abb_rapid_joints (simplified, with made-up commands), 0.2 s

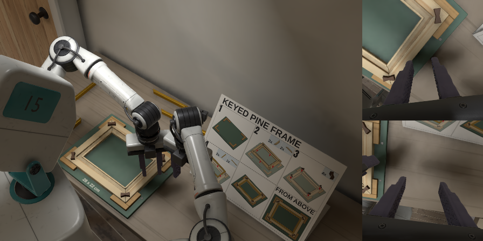R joints 108 24 -87 91 -73 99 -129, 450 -80 1019, 0 0 -100, 32 -95 0, 64. L joints 116 21 -109 104 -67 76 139, 407 55 937, -1 0 -100, 90 -44 0, 36. Torso joints 310. Base. Camera 52 -653 2071, 36 55 -75, 83 -56 -1
T_ROB_R: MoveAbsJ [107.6,24.0,-87.1,91.4,-73.4,99.5,-129.3], v10, fine, tool0;
T_ROB_R: g_MoveTo 64.4;
T_ROB_L: MoveAbsJ [116.5,21.2,-109.3,103.8,-67.2,76.0,139.4], v10, fine, tool0;
T_ROB_L: g_MoveTo 35.9;
Set_torso [309.5];
Set_base [0.0,0.0,0.0];

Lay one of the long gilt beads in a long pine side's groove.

T_ROB_L: MoveAbsJ [115.9,24.8,-111.7,98.2,-67.8,77.5,138.9], v300, fine, tool0;
Set_base [-0.1,0.1,0.0];
